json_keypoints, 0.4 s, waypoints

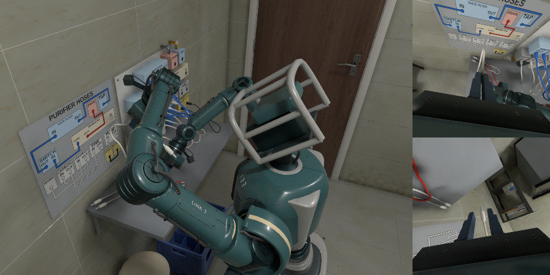R 472 -43 994, 25 74 -62, -89 43 16, 28. L 485 22 1271, 62 -6 -79, -9 -100 1, 5. Base. Camera -21 691 1763, 31 -77 -56, -93 -38 1
{"right": {"points": [442.7, -132.0, 1068.7, 493.8, -53.2, 990.2, 451.2, -32.6, 997.7]}, "left": {"points": [411.2, 29.9, 1365.0, 483.9, 10.0, 1270.9, 486.1, 34.6, 1270.6]}, "base": [0.0, 0.0, 0.000]}

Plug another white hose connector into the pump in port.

{"right": {"points": [473.2, -78.2, 1063.6, 525.0, 3.1, 988.3, 482.5, 23.7, 996.6]}, "left": {"points": [411.2, 29.9, 1365.1, 484.1, 12.4, 1270.9, 485.9, 32.3, 1270.8]}, "base": [0.2, -0.2, 0.000]}
